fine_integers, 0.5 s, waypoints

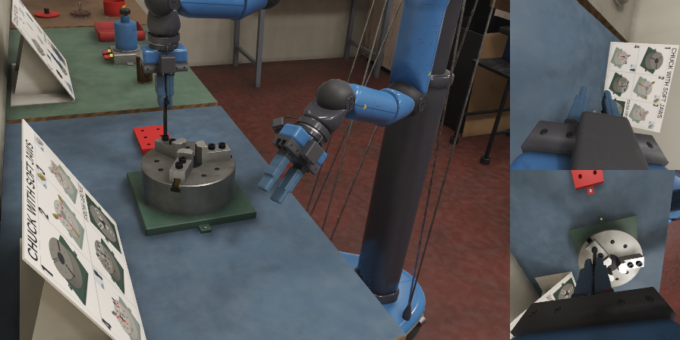R 631 122 225, 0 0 -100, -100 -6 0, 7. L 480 449 166, 66 39 -64, 70 -1 72, 30. Base. Camera 791 1251 685, -28 -83 -49, -96 29 6
63142,12208,22472,22805,-21570,21,746,48020,44934,16551,16942,19929,11544,2976,0,0,0

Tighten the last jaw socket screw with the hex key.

63334,12150,22472,30684,-6792,11,9,47999,44942,16573,16942,19928,11545,2976,-2,63,4
